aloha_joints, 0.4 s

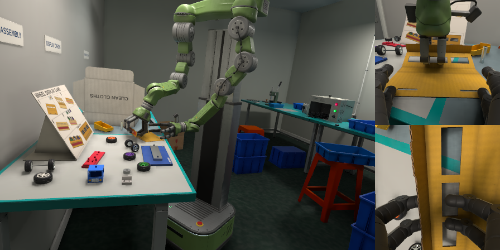R joints -19 -27 47 65 141 75 20, 491 -131 822, 44 -14 -89, -85 27 -46, 23, tips 18 -21 132, 18 18 130, -18 17 130, -18 -22 132. L joints -82 -17 42 16 49 83 27, 349 -98 826, 95 -30 -8, -30 -96 0, 126, tips 18 74 147, 18 -74 147, -18 -74 146, -18 74 147. Torso joints 814. Base. Camera 1219 815 1159, -76 -61 -22, -64 76 9
[-1.434, -0.302, 0.731, 0.278, 0.862, 1.456, 0.477, 1.00, 0.018, 0.074, 0.147, 0.018, -0.074, 0.147, -0.018, -0.074, 0.146, -0.018, 0.074, 0.147, -0.324, -0.473, 0.827, 1.137, 2.469, 1.308, 0.348, 0.18, 0.018, -0.021, 0.132, 0.018, 0.018, 0.130, -0.018, 0.017, 0.130, -0.018, -0.022, 0.132, 0.814, 0.000, 0.000, 0.000]

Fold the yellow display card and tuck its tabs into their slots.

[-1.431, -0.296, 0.720, 0.273, 0.863, 1.449, 0.485, 1.00, 0.018, 0.074, 0.147, 0.018, -0.074, 0.147, -0.018, -0.071, 0.148, -0.018, 0.074, 0.147, -0.357, -0.518, 0.819, 1.175, 2.444, 1.284, 0.404, 0.07, 0.018, -0.014, 0.129, 0.018, 0.018, 0.131, -0.018, 0.018, 0.131, -0.018, -0.014, 0.128, 0.813, 0.000, 0.000, 0.000]
